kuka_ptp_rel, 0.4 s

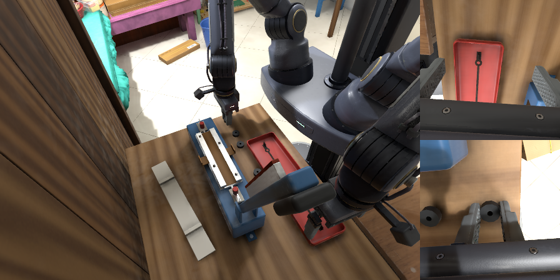R joints -11 39 4 123 -46 31 64, 357 -115 15, -1 0 -100, -13 -99 0, 24. L joints 25 13 5 109 -25 53 -104, 378 372 133, 0 0 -100, 99 -13 0, 110. Torso joints 514. Base. Camera 658 457 666, -24 -60 -76, -88 47 -10

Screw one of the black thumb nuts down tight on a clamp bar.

R: PTP_REL {A1 0.29, A2 -1.46, A3 1.01, A4 0.06, A5 1.22, A6 1.47, A7 -0.99}
R: GRIP(11.8)
